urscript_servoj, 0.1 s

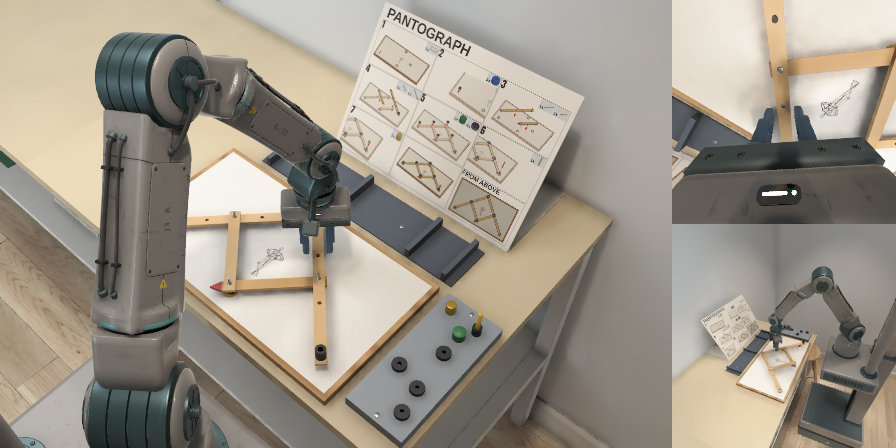R joints -37 34 -26 116 25 35 130, 493 117 854, 0 0 -100, -68 73 0, 29. Torso joints 497. Camera -96 -452 1853, 49 44 -76, 65 -76 -2
servoj([-0.6392, 0.5896, -0.4612, 2.0323, 0.4391, 0.6184, 2.2753])
rq_move(188)
set_torso([0.497])

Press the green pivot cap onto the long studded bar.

servoj([-0.6541, 0.5227, -0.4931, 2.0279, 0.3915, 0.6776, 2.2672])
